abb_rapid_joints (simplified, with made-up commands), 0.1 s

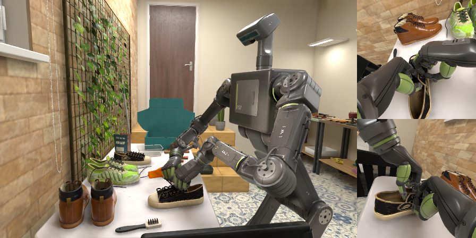R joints 20 43 -55 104 79 -23 -18, 385 -35 63, -4 54 -84, 68 63 38, 0, tips 17 37 107, 19 50 108, 7 45 63, -10 43 56, -22 42 51. L joints 36 24 -81 115 3 -83 100, 374 -14 64, 3 -31 -95, -98 -17 3, 5, tips 15 -32 124, 15 -62 126, 6 -43 74, -10 -41 66, -22 -39 59. Torso joints 452. Base. Camera 643 811 467, -29 -95 -13, -96 29 2
T_ROB_R: MoveAbsJ [20.1,42.7,-55.5,103.6,79.5,-22.9,-17.9], v10, fine, tool0;
T_ROB_R: g_MoveTo 0.0;
T_ROB_R: Set_thumb [17.3,36.8,106.5];
T_ROB_R: Set_index [19.4,50.0,107.5];
T_ROB_R: Set_middle [6.8,44.8,63.0];
T_ROB_R: Set_ring [-9.8,42.6,55.9];
T_ROB_R: Set_little [-21.9,41.9,51.0];
T_ROB_L: MoveAbsJ [36.4,24.4,-80.6,115.4,3.1,-82.7,100.4], v10, fine, tool0;
T_ROB_L: g_MoveTo 5.4;
T_ROB_L: Set_thumb [15.1,-32.2,124.1];
T_ROB_L: Set_index [15.2,-61.8,125.9];
T_ROB_L: Set_middle [6.3,-43.3,74.2];
T_ROB_L: Set_ring [-9.9,-40.6,66.1];
T_ROB_L: Set_little [-21.6,-39.2,59.3];
Set_torso [451.8];
Set_base [0.0,0.0,0.0];

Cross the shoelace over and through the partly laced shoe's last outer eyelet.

T_ROB_R: Set_thumb [18.3,46.6,101.0];
T_ROB_R: Set_index [21.5,41.0,101.6];
T_ROB_R: Set_middle [6.8,44.6,63.0];
T_ROB_R: Set_ring [-9.9,42.5,55.9];
T_ROB_R: Set_little [-21.6,42.0,51.0];
T_ROB_L: MoveAbsJ [36.2,26.4,-81.2,116.2,1.4,-79.5,99.9], v80, fine, tool0;
T_ROB_L: g_MoveTo 6.0;
T_ROB_L: Set_thumb [14.7,-32.9,123.8];
T_ROB_L: Set_index [15.0,-62.6,125.1];
T_ROB_L: Set_middle [6.2,-43.3,74.1];
T_ROB_L: Set_ring [-9.9,-40.6,66.2];
T_ROB_L: Set_little [-21.1,-39.1,58.6];
Set_base [-0.2,-0.1,0.0];
